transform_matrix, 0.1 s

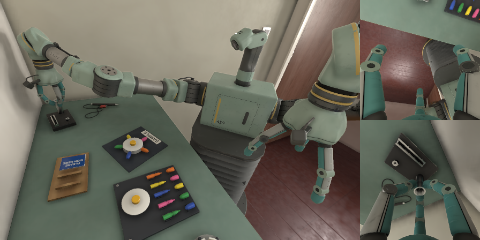R 320 -724 925, -1 0 -100, -31 -95 0, 17, tips 0 -17 147, 14 9 147, -15 8 147. L 438 113 1056, 0 0 -100, 0 -100 0, 142, tips 0 82 147, 71 -41 147, -71 -41 147. Base. Camera 770 -53 1324, -80 -22 -57, -32 94 10
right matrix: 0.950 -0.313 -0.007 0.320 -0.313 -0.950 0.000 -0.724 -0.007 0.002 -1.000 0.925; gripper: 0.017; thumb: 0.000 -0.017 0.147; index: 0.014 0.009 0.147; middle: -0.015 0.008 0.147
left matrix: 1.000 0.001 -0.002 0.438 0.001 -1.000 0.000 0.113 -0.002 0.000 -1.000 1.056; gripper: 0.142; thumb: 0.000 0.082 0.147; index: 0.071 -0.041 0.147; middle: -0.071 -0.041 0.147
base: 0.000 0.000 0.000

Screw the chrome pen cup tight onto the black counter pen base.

right matrix: 0.992 0.127 -0.004 0.320 0.127 -0.992 -0.004 -0.725 -0.005 0.004 -1.000 0.925; gripper: 0.022; thumb: 0.000 -0.020 0.147; index: 0.016 0.010 0.146; middle: -0.017 0.010 0.146
left matrix: 1.000 0.001 -0.002 0.438 0.001 -1.000 -0.001 0.113 -0.002 0.001 -1.000 1.056
